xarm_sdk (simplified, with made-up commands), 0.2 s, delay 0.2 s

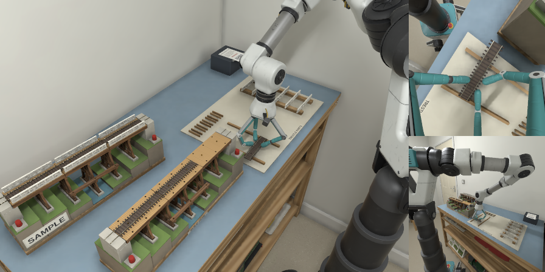R 245 -364 7, 6 6 -100, 80 -60 1, 27, tips 0 -23 166, 16 11 165, -15 11 165. Base. Camera 500 480 817, -7 -75 -66, -100 9 0
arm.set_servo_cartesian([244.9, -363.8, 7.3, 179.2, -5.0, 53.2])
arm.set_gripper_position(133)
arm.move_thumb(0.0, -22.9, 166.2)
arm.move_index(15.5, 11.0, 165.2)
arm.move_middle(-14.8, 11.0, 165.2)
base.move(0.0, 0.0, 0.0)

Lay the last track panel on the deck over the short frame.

arm.set_servo_cartesian([252.1, -358.2, 100.2, 179.7, -3.8, 51.8])
arm.set_gripper_position(59)
arm.move_thumb(0.0, -16.2, 163.3)
arm.move_index(11.8, 7.0, 163.3)
arm.move_middle(-10.9, 6.4, 163.3)
base.move(0.0, 0.1, 0.0)
